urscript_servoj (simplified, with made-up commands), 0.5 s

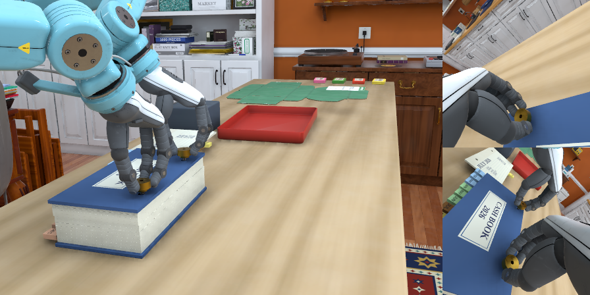R joints 104 32 -99 81 116 -52 -36, 568 -80 92, 0 0 -100, 23 97 0, 17, tips 14 32 124, 25 64 125, 6 63 125. L joints 120 14 -117 97 71 -79 113, 565 82 94, 0 0 -100, -89 -45 0, 18, tips 16 -30 124, 24 -63 125, 6 -63 125. Torso joints 252. Base. Camera 865 -625 309, -30 91 -27, 95 31 -2
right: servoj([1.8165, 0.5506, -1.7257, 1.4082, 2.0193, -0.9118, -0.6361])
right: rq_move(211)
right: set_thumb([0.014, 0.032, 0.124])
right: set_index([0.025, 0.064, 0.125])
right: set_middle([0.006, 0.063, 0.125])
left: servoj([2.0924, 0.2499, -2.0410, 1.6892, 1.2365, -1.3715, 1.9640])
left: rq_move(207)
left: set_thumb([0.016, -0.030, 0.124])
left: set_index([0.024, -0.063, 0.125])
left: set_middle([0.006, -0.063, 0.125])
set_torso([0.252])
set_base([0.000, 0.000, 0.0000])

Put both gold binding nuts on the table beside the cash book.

right: servoj([1.8346, 0.5523, -1.7190, 1.4133, 2.0191, -0.9309, -0.6197])
right: rq_move(250)
right: set_thumb([0.016, 0.044, 0.121])
right: set_index([0.022, 0.056, 0.123])
right: set_middle([0.006, 0.056, 0.122])
left: servoj([2.1073, 0.2599, -2.0279, 1.6928, 1.2500, -1.3804, 1.9486])
left: rq_move(247)
left: set_thumb([0.015, -0.039, 0.121])
left: set_index([0.023, -0.058, 0.124])
left: set_middle([0.006, -0.059, 0.124])
set_base([0.000, 0.000, -0.0001])
